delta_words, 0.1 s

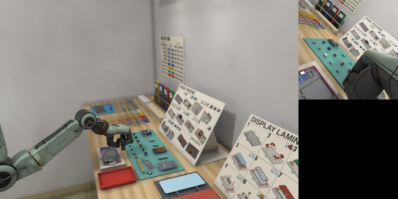R -151 551 1035, 18 98 12, 78 -21 59, 0, tips 28 52 97, 23 56 148, 8 53 89, -13 48 80. Camera 603, -2 29 96, 100 5 0

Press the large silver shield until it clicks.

R left 1 down 2 near 2 tipaway 1 cw 8 tipright 2t500501499i500502500m500500500r500500500
